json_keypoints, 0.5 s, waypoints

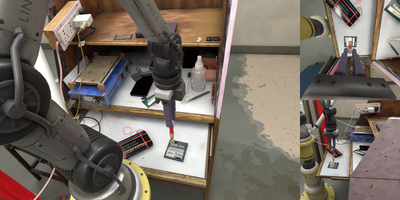R 232 109 153, 0 0 -100, 82 57 0, 15. Camera 27 -240 598, 30 69 -66, 86 -49 -12
{"arm": {"points": [231.7, 108.5, 273.2, 217.6, 99.1, 153.2, 245.9, 119.0, 153.3]}}

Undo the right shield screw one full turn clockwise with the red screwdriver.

{"arm": {"points": [242.2, 100.6, 273.2, 243.8, 90.9, 153.2, 241.2, 110.7, 153.2]}}
